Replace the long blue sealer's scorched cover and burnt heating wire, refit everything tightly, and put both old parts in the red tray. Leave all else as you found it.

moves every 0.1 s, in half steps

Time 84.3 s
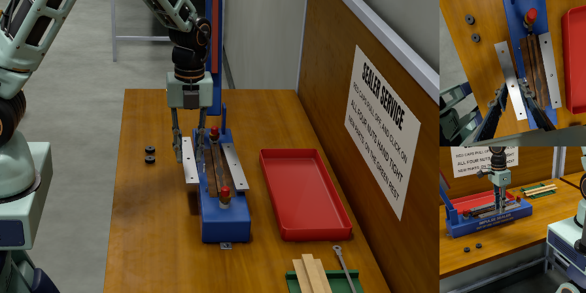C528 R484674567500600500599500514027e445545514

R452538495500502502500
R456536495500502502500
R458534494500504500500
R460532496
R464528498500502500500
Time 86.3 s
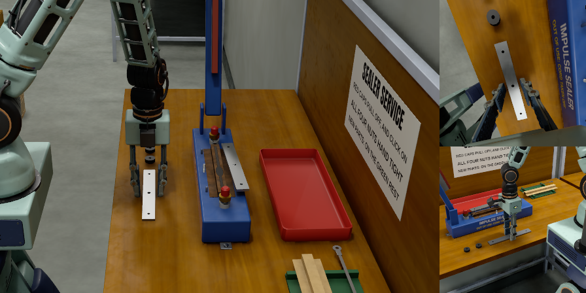C528 R463695565500600500600500510040e447548525

R500492500
R500474500
R500454500
R500434500
R512426501500498500500
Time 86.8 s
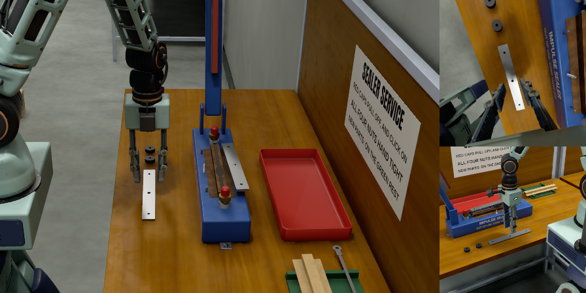C528 R463683565501600500600499510040e440543520

R540426504500496500500
R568440506500496502500
R595464509500496502500
R605486510
R607494510498498500500e568536494
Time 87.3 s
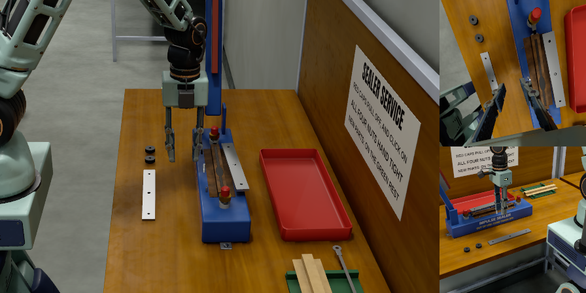C528 R485672567499600500599501513040e443544514

R599492508500496500500e562534494
R593492507e550532499
R580496505500498498500e540530504
R567498508e534528504
R552502507500498498500
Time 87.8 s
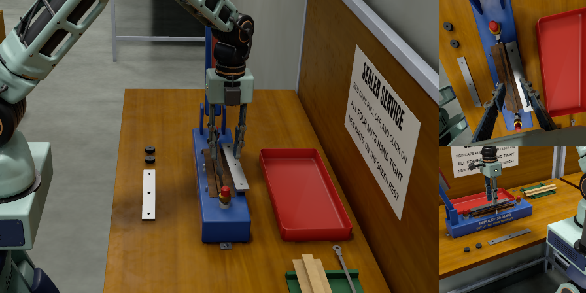C528 R507671569499600500599501515040e457553514

R536512502
R522516501
hold
hold
R498500500500500498500
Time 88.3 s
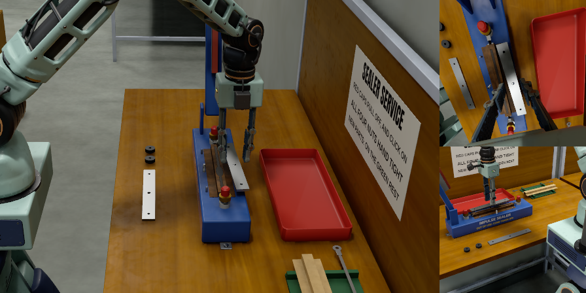C528 R511673570500600500599500516040e461557515

hold
hold
R500508500
R500518500
R502520500
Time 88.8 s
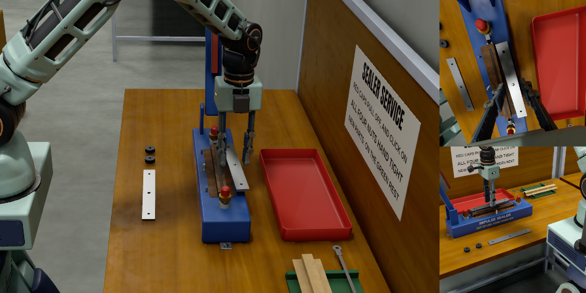C528 R511676570500600500599500516040e461557515

R502516500
hold
hold
hold
R498502500500498500460
hold
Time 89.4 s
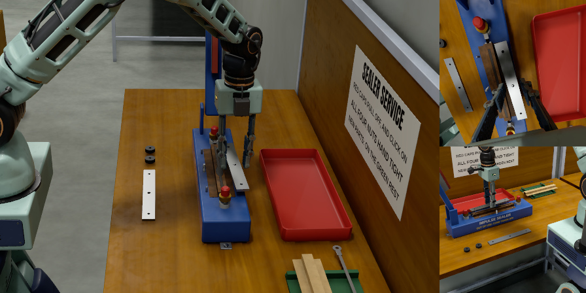C528 R511677570500600500599500517039e462558515

R500502500500500500500
hold
hold
hold
R500496500
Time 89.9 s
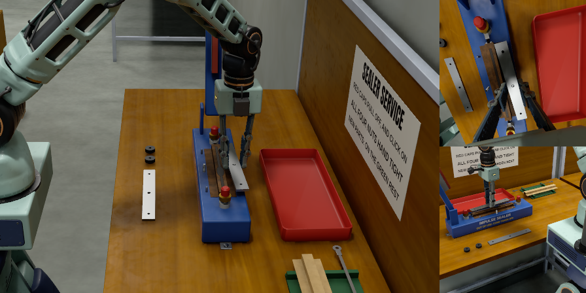C528 R511677570500600500599500517028e462558515

R500486500
R494476500
R482474497500502500500
R466480496
R448490495500502500500
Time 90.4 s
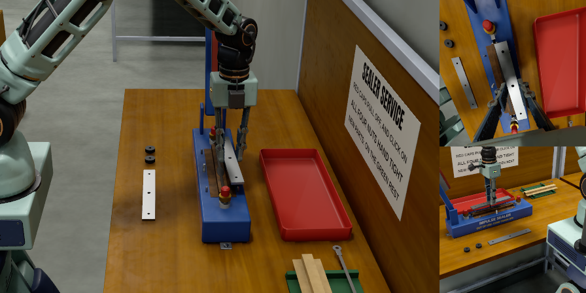C528 R507672569500600500599500516027e458554514

R436498494500504500500
R430500494500506502500
R428500494
R429502492500504502500
R434506494
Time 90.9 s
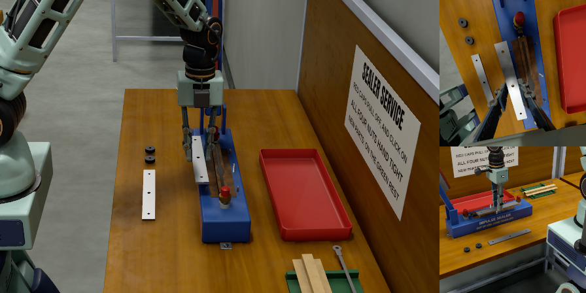C528 R489672567500600500599500512027e447546514

R440512495500504500500
R452524495
R466536496
R480542499500502502500
R492544498
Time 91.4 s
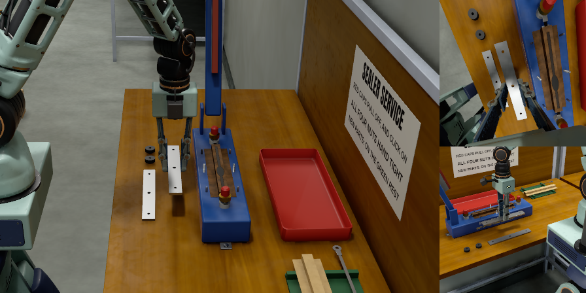C528 R477680566500600500600500509027e444545516

R498542498
R500538500
R500534502
R500532500
R500526500
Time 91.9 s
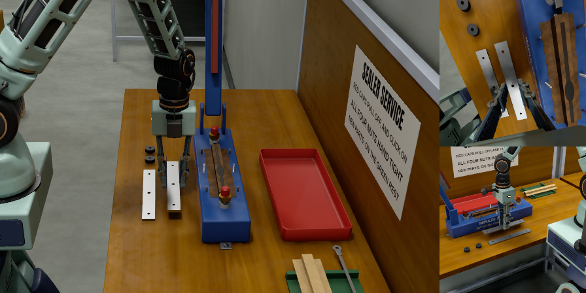C528 R477690566499600500600501509027e451550520

R500522498
R500518500
R500514500
R500510500
hold
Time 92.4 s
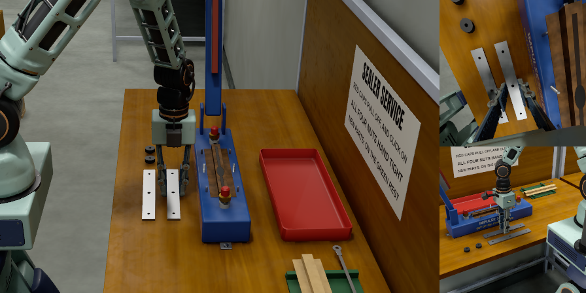C528 R477695566500600500600500509027e454552522

hold
R500500500500500500512
hold
hold
hold
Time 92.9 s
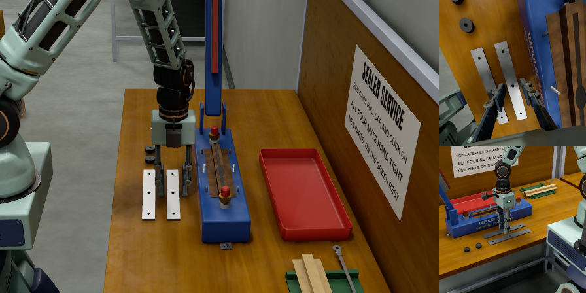C528 R477695566500600500600500509040e454552523

R500498500
R500482500
R500464500
R500446500
R504434502
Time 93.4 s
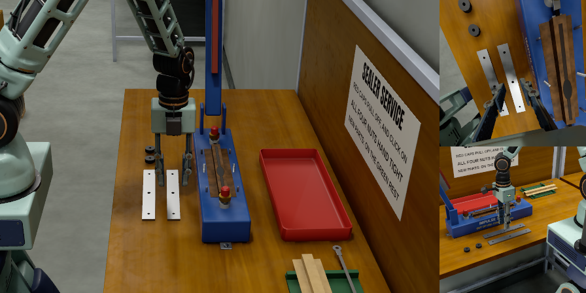C528 R477686566500600500600500509040e449548519

R520424503
R542426504
R566450506
R583474507e539520490
R581488507e548528493
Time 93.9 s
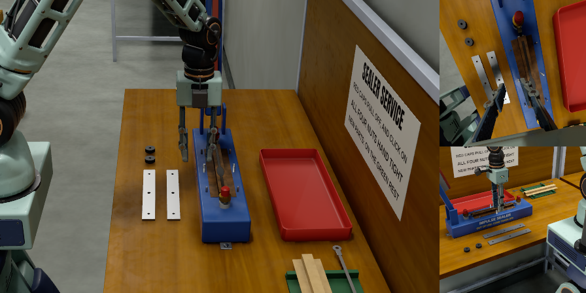C528 R492672568500600500600500509040e448547514

R570494506
R550506505
R534516504
R518514501
hold
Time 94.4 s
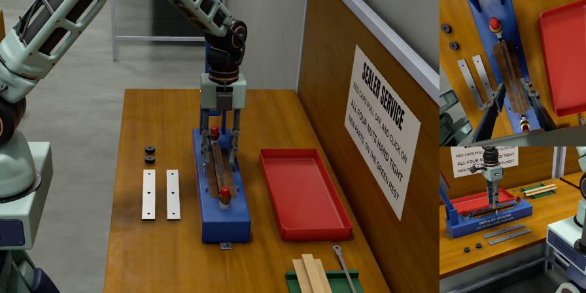C528 R503674569499600500600501509040e456552514

hold
hold
R500500500500498498488
hold
R500500502500500500500
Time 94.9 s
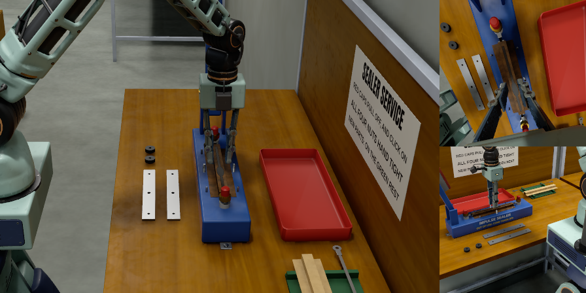C528 R503674569500600500600500510028e456552514

R500500502
R500502500
R500512500
R500524502
R502526502
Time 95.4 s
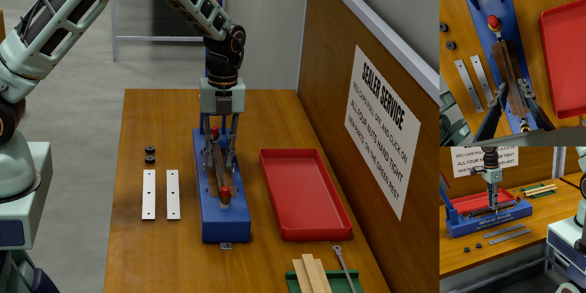C528 R503677569500600500600500510028e457553515

R500522500
hold
R500504500
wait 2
R500498500500500500472
hold
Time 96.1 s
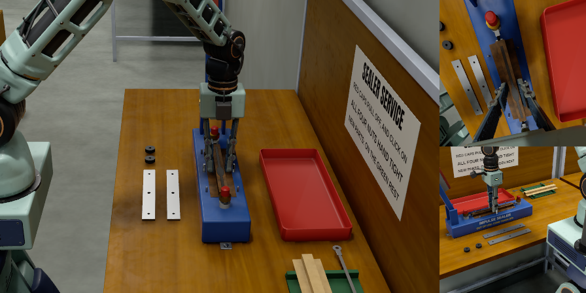C528 R503679569500600500600500510027e459555516

R500500500
hold
hold
hold
R500498500
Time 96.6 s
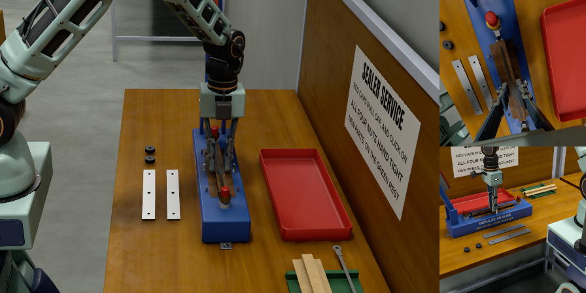C528 R503679569500600500600500510019e459555516

R500488500
R500474500
R504460500
R512454499
R538472502
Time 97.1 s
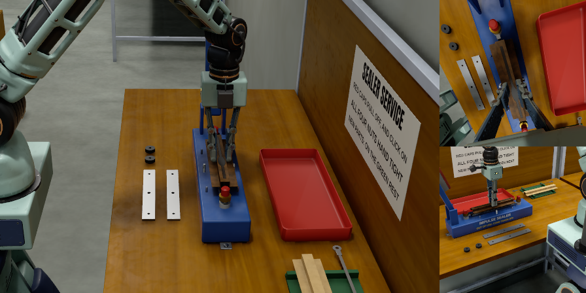C528 R504671569500600500600500510019e455552514

R566496502
R588514501
R598518500
R604522500
R604524502
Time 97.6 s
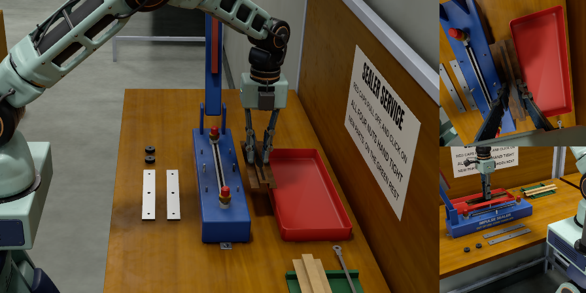C528 R527674570499600500600501510019e469565516

R602522502
R600520502
R590520503
R574520504
R552522503
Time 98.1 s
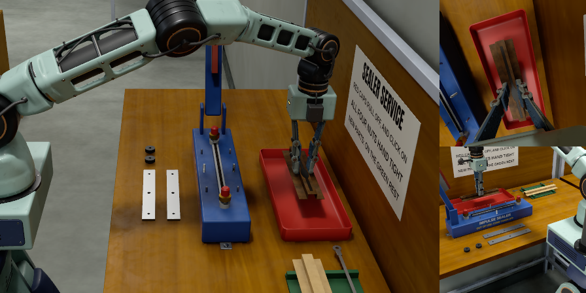C528 R552679570499600500600501509019e482587524

R534524502
R516516501
hold
R500500500
hold
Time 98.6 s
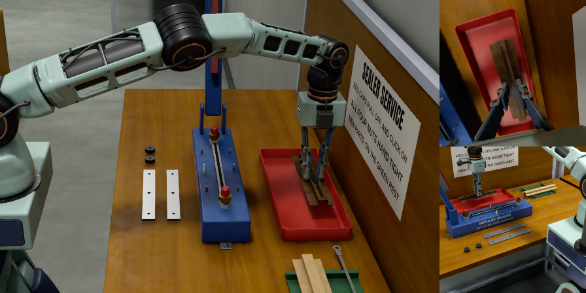C528 R557683570500600500600500509019e483593526

R500502500
R498514502
R498526506
R498532506
R498530506
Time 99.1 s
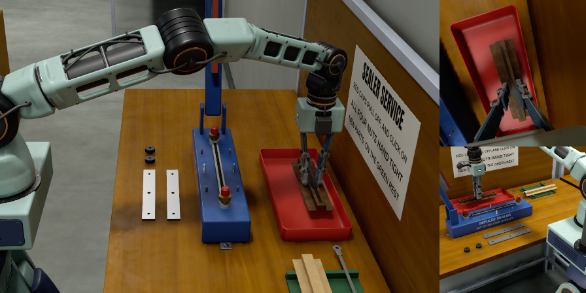C528 R557688571500600500600500509019e484595527

R498526504
R500522502
R500518500
R500514500
R500508500
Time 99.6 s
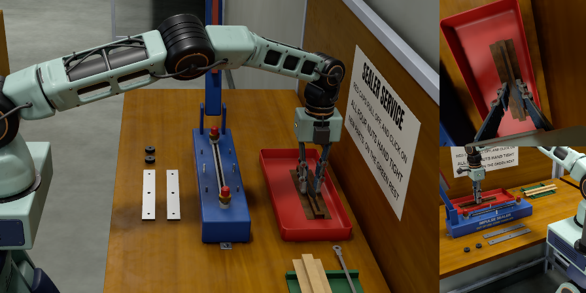C528 R556693572500600500600500509019e485598527

hold
hold
R500502500500500500510
hold
hold
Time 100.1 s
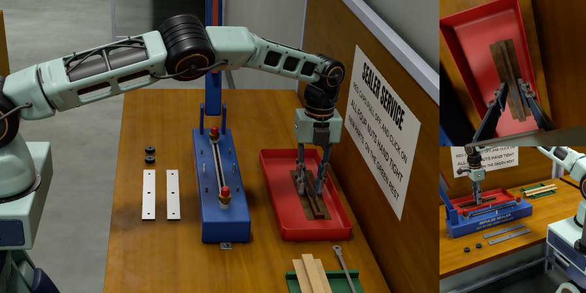C528 R556694572500600500600500509030e485598527

hold
R500490500
R500474500
R494458502
R486448507
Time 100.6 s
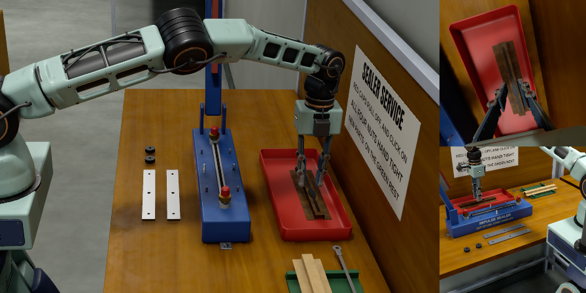C528 R556687572500600500600500509030e484595527

R467450518502500500500
R440458534e477438487
R422468545502500502500e471438492
R415470549502500502500
R415472549502500502500
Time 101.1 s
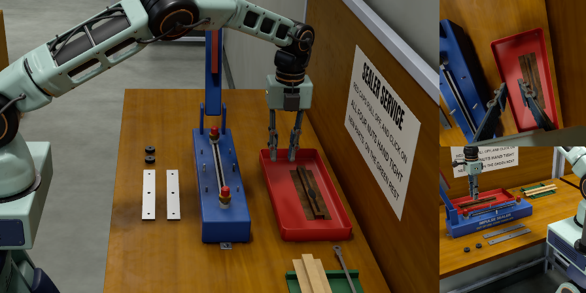C528 R537677582500600502600499509030e477578525

R413470549504500502500
R415470549
R415472547502500502500
R417474547502500502500
R419472547502500502500
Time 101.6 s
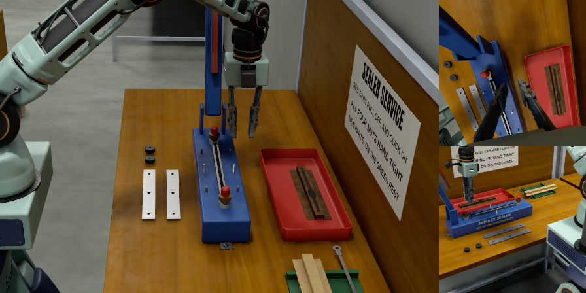C528 R514669595500600505600499509030e466564527

R426476540502500502500
R436482536502500502500
R450492529
R463504522502500502500
R481510511
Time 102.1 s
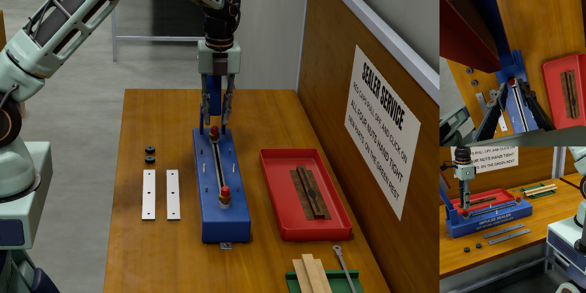C528 R499667603499600506600500509030e459559530

R492506504
hold
hold
hold
R502510500
R502520500
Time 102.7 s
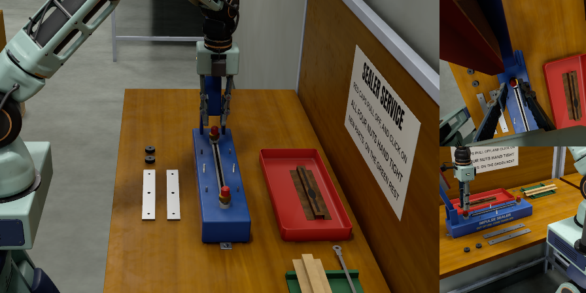C528 R499668603499600506600500509030e460559531

R500522500
R500520498
R500516498
R500514500
hold
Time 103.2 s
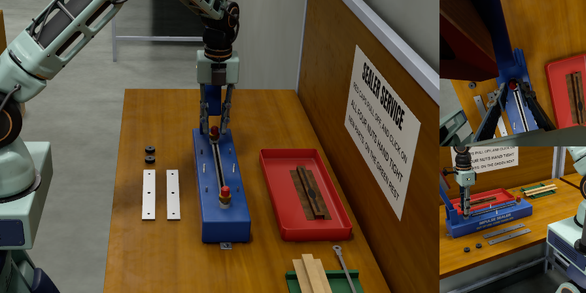C528 R499673603499600506600500509029e461561532

hold
hold
R500500500500500500471
hold
hold
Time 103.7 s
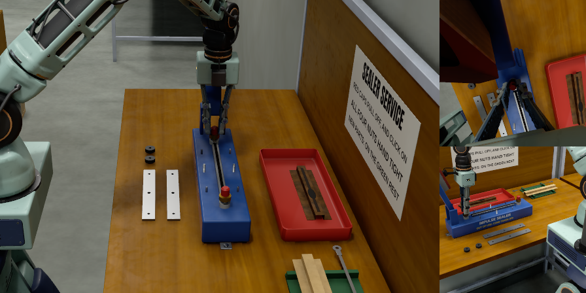C528 R499673603499600506600500509018e461561532

hold
hold
hold
R498494500
R498484500
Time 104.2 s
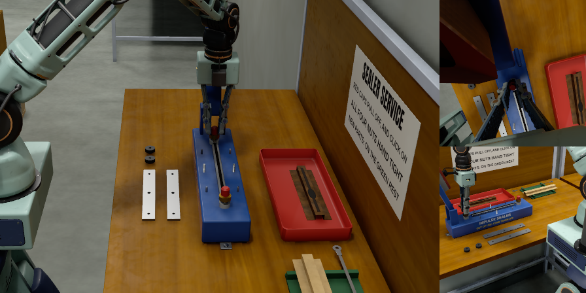C528 R499673603499600506600500509017e461561532

R498474500
R498464500
R500478500
R502494500
hold
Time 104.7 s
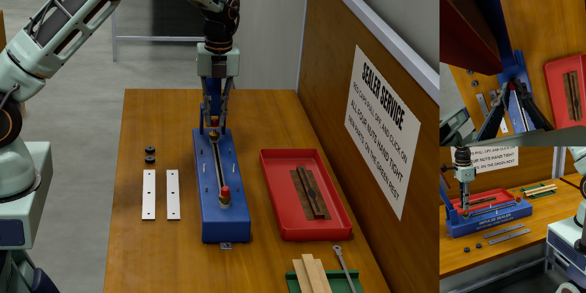C528 R499668603499600506600500509017e460559531

hold
R492500494
R481500485
R473500478
R466498474
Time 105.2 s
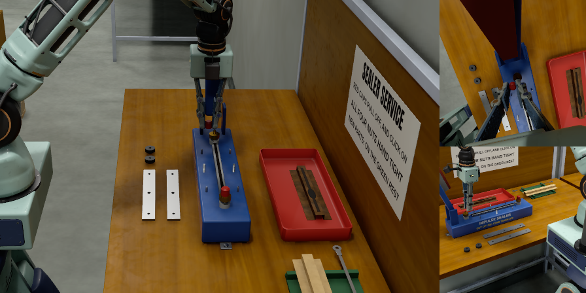C528 R495668600499600506600500509017e457556529

R458500468
R450502467500502500500
R442512473500514500500
R441522487498526500500
R453532513498540502500
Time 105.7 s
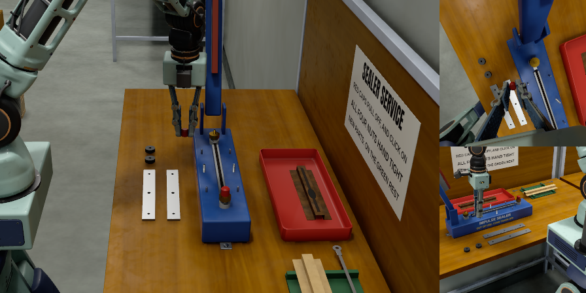C528 R480671594501600506600499495017e448549526

R470540536500550502500
R481542547500550500500e507522552
R485538549500548500500
R486536543500546500500
R488534541500542498500
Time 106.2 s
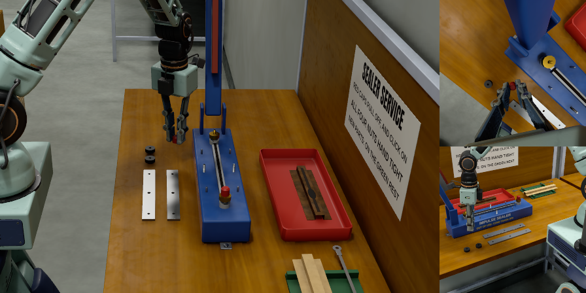C528 R475682606502600504587500452017e449554539

R488530537502538498500
R490528535502536500500
R492526529502532500500
R492524527500530500500
R491522525500526498500
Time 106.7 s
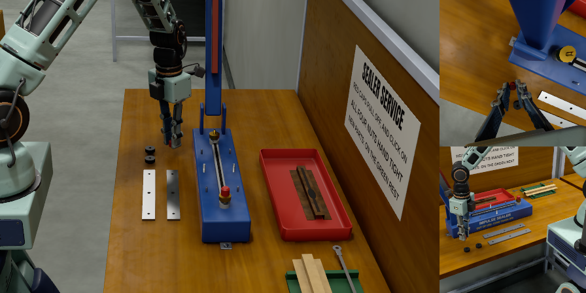C528 R472690614504600504568500427017e447559550

R495520520502524498500
R497520512502522500500
R498520506502518500500
R500516504500510500500
R498512502500504500500
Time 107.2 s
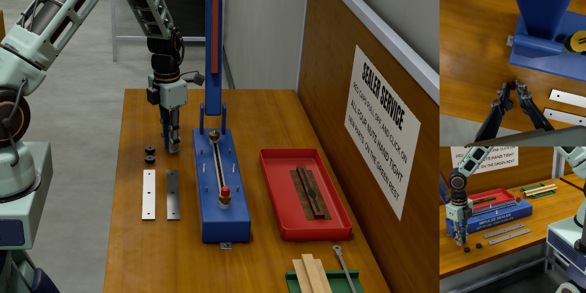C528 R472695617505600503556500417017e446562556

hold
hold
hold
hold
R500500500500500500520
hold
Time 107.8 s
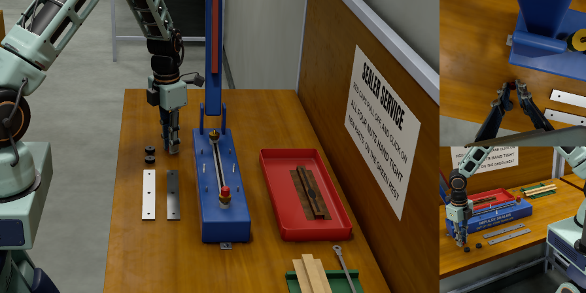C528 R472695617505600504556500417019e446562556

hold
hold
R500498500
R500482500500502500500
R502464496500508500500
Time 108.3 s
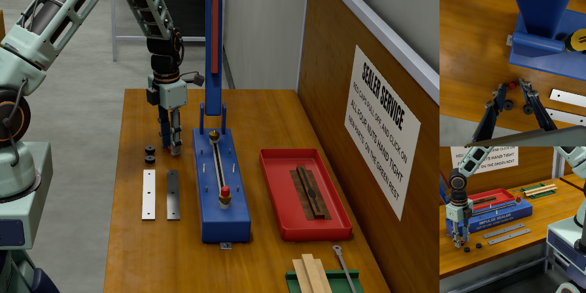C528 R472694617505600504555500417037e445562556

R507448480502524502500
R512442461504542504500
R517434443504554506500
R520430431504560508500
R520434429502560508500
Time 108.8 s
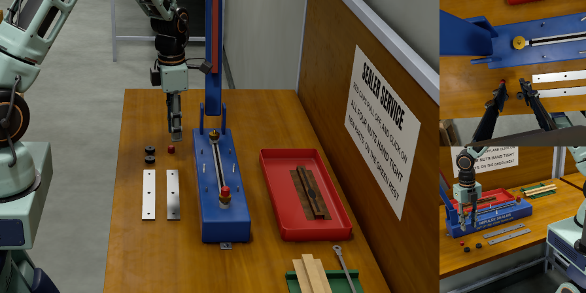C528 R475677605504600505518505402037e439550543

R524438433502558508500
R533446446502558508500
R542458462500556508500
R552484493500544506500
R557508521500530502500
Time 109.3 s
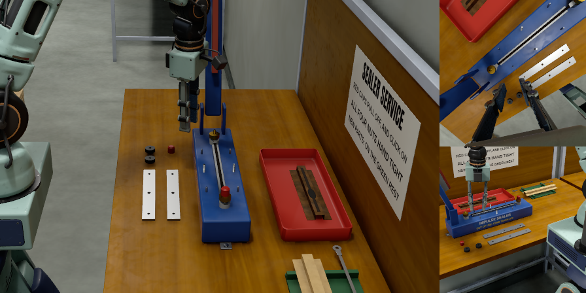C528 R485665593500600507467506406037e436545535

R552524533498518502500
R546524533500514502500
R538522530500512500500
R531522524500508500500
R523526519502506500500
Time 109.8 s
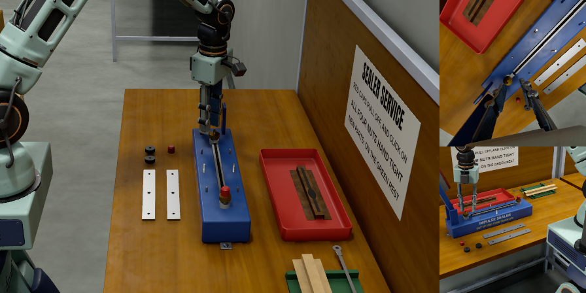C528 R497671602499600506454505411037e446554544

R517526511
R508522504500502498500
R502520502
R500512502
hold
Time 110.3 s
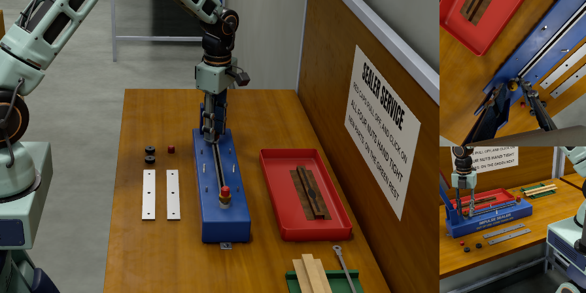C528 R499677603499600506453505412037e449558546

hold
R500500500500500500463
hold
hold
hold
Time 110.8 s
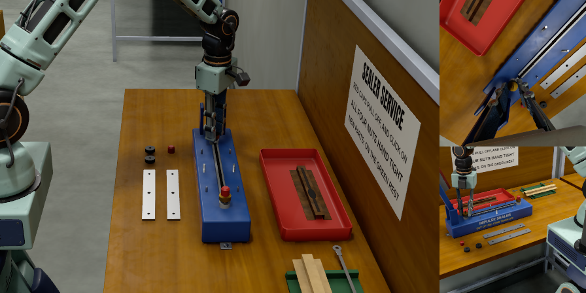C528 R499677603500600506453505412025e449558546

hold
hold
R500500500500498500500
R500500500500482500500
R500500500502458498500
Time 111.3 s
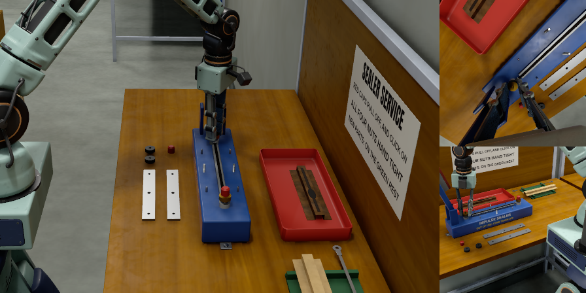C528 R499677603499600506461505408024e449558546

R500500500502428494500
R500500500502402492500
R500500500502390492500
R500500500502390494500
R500500500502392494500e528508468
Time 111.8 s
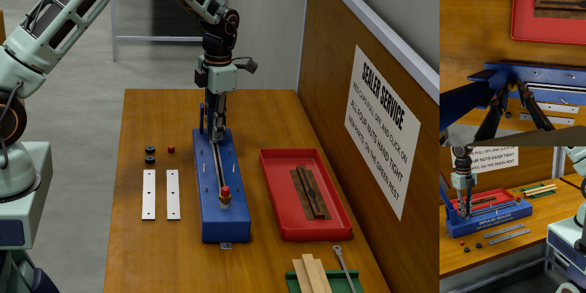C528 R499677603499600506551505414023e454559541

R500500500502390492500
R500500500502388492500
R500500500502388494500
R500500500500390494500
R500500500500390492500
